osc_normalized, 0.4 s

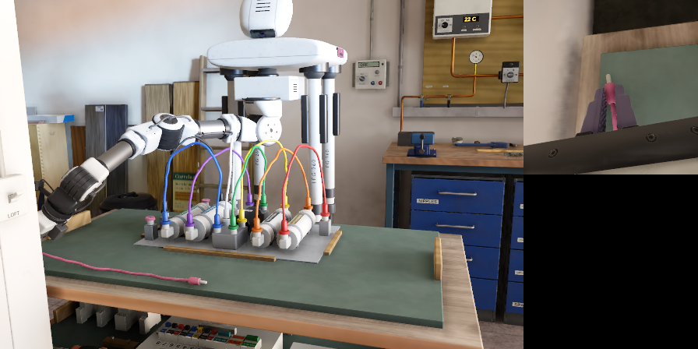R 919 -381 52, 12 -69 -72, -99 -16 -1, 13. Base. Camera 1785 527 429, -93 -32 -18, -32 95 -2

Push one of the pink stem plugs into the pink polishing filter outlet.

[-0.127, -0.262, 0.472, 0.246, -0.026, 0.080, 1.00, 0.000, 0.000, 0.000]
